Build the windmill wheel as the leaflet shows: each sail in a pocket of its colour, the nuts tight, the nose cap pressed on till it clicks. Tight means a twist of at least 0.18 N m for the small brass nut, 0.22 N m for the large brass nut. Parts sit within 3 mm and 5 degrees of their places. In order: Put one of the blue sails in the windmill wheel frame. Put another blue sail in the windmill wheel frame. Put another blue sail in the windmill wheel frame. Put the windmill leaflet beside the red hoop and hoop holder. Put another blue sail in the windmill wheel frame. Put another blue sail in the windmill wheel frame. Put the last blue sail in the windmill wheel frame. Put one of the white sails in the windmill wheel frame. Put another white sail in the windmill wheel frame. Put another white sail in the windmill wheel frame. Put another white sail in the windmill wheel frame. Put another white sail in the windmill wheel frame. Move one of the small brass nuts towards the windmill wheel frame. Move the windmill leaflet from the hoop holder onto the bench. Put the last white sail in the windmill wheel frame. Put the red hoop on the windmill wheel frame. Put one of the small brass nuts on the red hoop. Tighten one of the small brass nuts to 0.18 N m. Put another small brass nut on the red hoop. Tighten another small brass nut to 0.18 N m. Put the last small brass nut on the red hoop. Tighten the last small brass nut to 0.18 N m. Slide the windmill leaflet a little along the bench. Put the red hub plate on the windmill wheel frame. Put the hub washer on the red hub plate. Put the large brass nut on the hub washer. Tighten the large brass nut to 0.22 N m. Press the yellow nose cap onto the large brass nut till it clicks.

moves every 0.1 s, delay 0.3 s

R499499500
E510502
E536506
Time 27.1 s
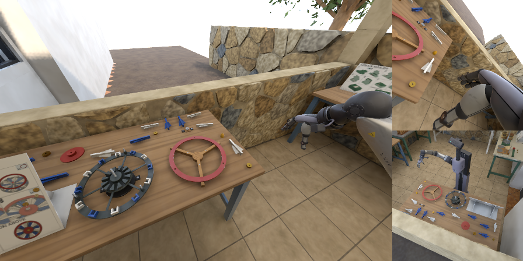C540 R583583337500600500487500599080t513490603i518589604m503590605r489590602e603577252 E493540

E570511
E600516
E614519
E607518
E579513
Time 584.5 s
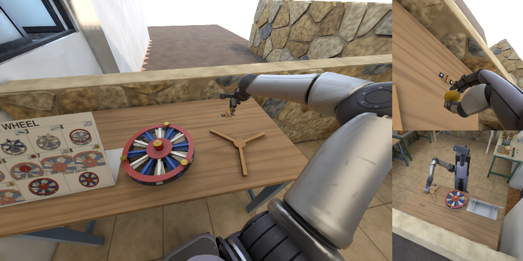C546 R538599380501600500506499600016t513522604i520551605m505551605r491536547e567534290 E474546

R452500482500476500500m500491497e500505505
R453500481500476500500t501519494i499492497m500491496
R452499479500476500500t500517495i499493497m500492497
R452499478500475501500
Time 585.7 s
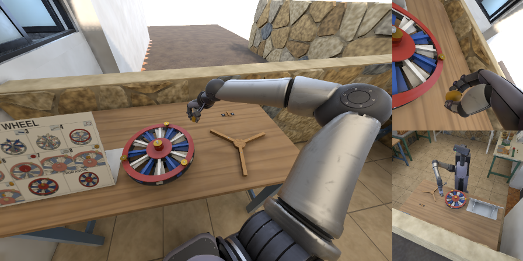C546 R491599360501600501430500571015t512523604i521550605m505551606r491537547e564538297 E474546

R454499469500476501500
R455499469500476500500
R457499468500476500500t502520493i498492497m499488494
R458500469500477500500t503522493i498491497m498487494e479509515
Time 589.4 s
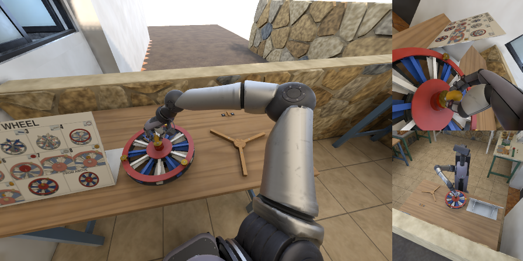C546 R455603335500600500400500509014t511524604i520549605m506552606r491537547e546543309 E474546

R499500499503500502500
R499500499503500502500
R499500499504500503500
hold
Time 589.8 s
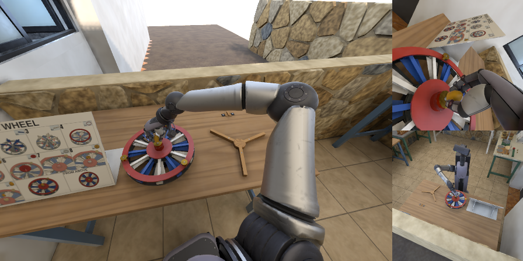C546 R454604335497600503400497509014t512524604i520550605m502551606r491537547e547543309 E474546

R500503499503500502500
R499505498
R499508498
R499507499
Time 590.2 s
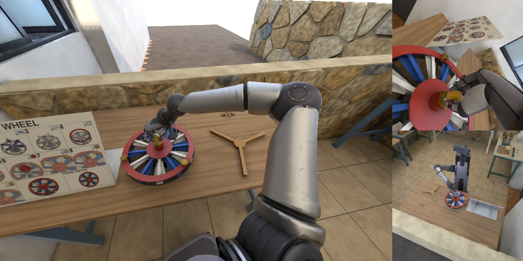C546 R454604335495600506401494509014t512524604i520550605m502551606r491537547e547542308 E474546

R499505499
hold
hold
R500500499
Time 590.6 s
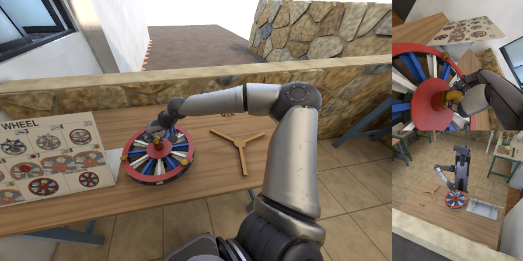C546 R454606335494600507401493509014t512524604i520550605m502551606r491537547e547543309 E474546

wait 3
R499501499
R499502499
R499504499
R499505499t502525491i498489496m502484492
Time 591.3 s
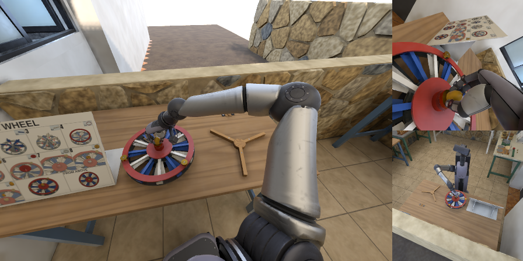C546 R454607335494600507401493509014t512524604i520550605m502551606r491537547e547543309 E474546

R499506499t502528488i498487495m502482490
R500507500t503531486i498486494m502481489
R500508500t503533485i497485494m501480489
R500509499i497486494
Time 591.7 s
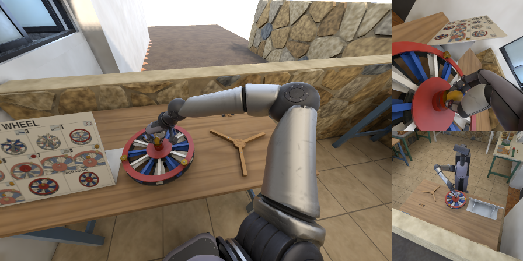C546 R454607335494600508401493509014t512524604i520549605m503551606r491537547e547543309 E474546

hold
hold
R500508500
hold
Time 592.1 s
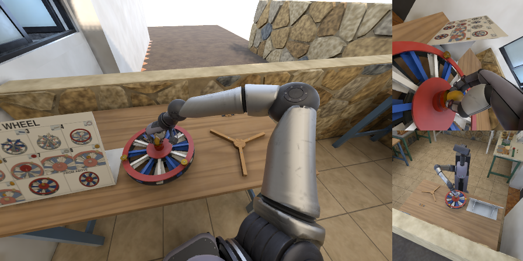C546 R454607336493599508401493509013t511524604i520549605m504551606r491537547e547543309 E474546

hold
R500507500
R500505500
R500504500
R500502500
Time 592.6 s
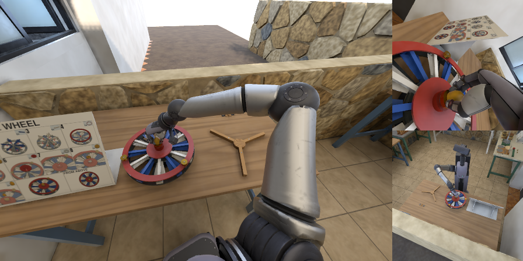C546 R454607336493599508401493509013t511524604i520549605m504551606r491537547e547543309 E474546

R500501500
R500499500
R500498499
R500497499t505533484
hold
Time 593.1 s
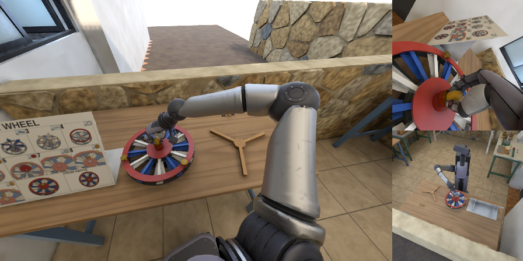C546 R454607335494600507401493509013t511524604i520549605m504551606r491537547e547543309 E474546

Rt504530487i497487495m500481489
Rt504532485i497486494m500480488
hold
hold
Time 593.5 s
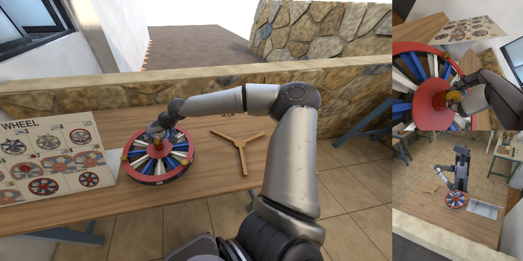C546 R454607335494600507401493509013t512524604i521549605m504551606r491537547e547543308 E474546

R500499499t502518494i498493497m500489495
R500501499t499500500i499500500m500499500
Rt500499500i500502500m500501500
Rt500498500i500503500m500502500
Rt500497500i500503500m500503500
Rt500493500i500509500m500509499r500499502
Rt500486500i499516500m500517498r500499504
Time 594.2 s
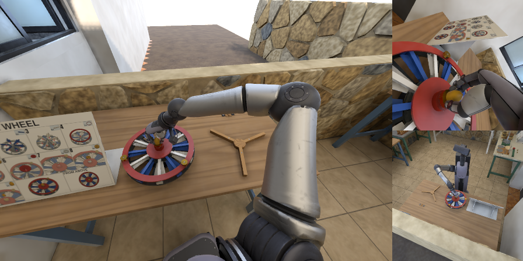C546 R454607335494600507401493509018t512522604i521551605m504554607r491537547e547543309 E474546

R499498499t501480500i499523500m500522499r500499504
R499493499t501482500i499521500m501519499r500499505
R499486499m501511500
R499478499t500495500r500499503
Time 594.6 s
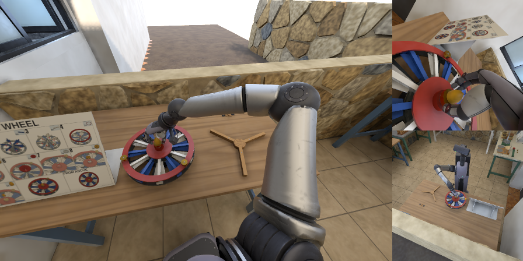C546 R454607335494600507401493509047t512509604i520567605m504570605r491535550e547543309 E474546

R499472499r500499502e505496496
R499468499e505496496
R499467500
R500466507
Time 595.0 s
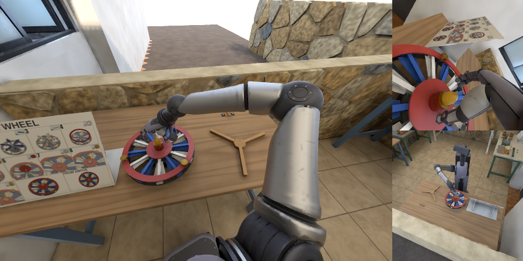C546 R454603335494600507401493509070t513498604i520580605m505581605r491534554e548542308 E474546

R501465518499500499500
R503469534498500498500
R504476548496500497500
R504486556496500497500
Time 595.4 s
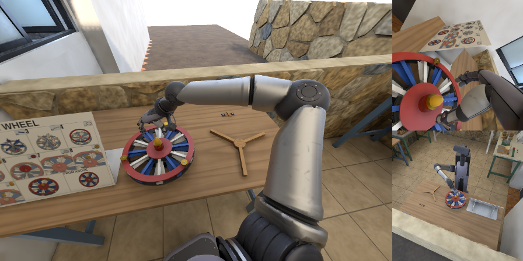C546 R455591338494600507401493509070t512498604i520581605m505581605r491534555e549540307 E474546

R504492557496500497500
R504497551497500497500
R504499542497500497500
R502499527
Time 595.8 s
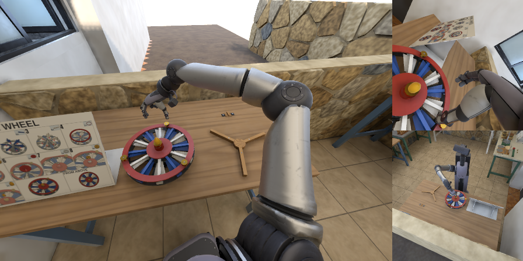C546 R456585352497600503400497509070t512498604i520581605m505581605r491534555e544542309 E474546

hold
R500499504
hold
hold
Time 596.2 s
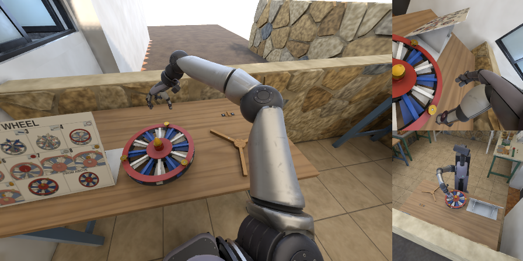C546 R457584365500600499400500509070t512498604i520581605m505581605r491534555e532547313 E474546

hold
hold
hold
hold
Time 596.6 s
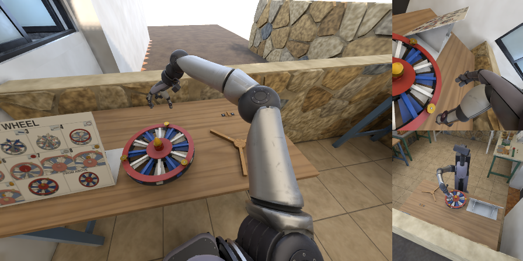C546 R457584366500600500400500509070t512498604i520581605m505581605r491534555e532548314 E474546

hold
hold
hold
hold
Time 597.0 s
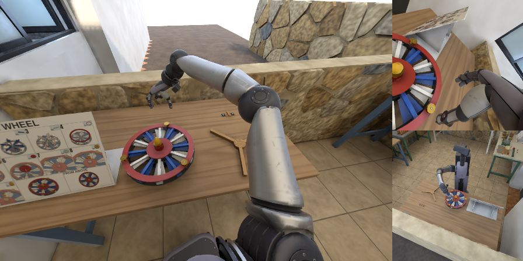C546 R457584366500600500400500509070t512498604i520581605m505581605r491534555e532547314 E474546

hold
hold
hold
hold
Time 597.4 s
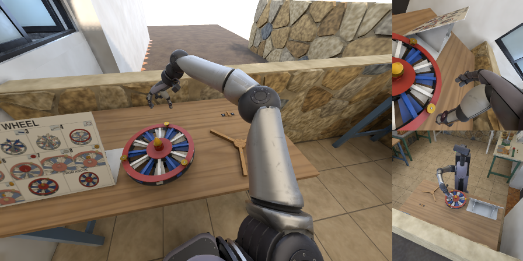C546 R457584366500600500400500509070t512498604i520581605m505581605r491534555e532547314 E474546

done
